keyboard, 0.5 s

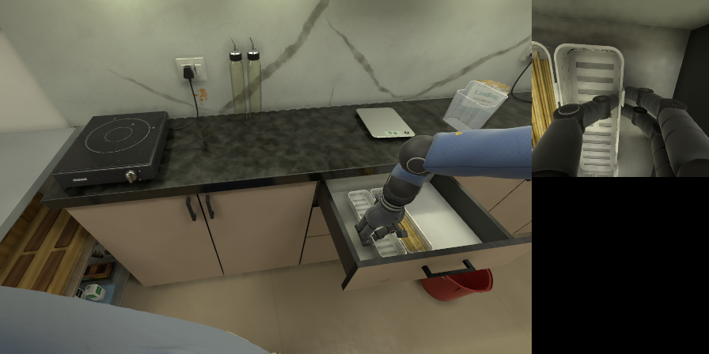R 348 697 402, 0 100 0, -99 0 -16, 1, tips 0 -13 176, 15 13 178, -15 8 177. Base. Camera 1362, 0 71 70, 100 0 0

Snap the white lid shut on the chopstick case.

> r8 j4 x1 thumb 0 -3 2 index 0 2 1 middle 0 3 1
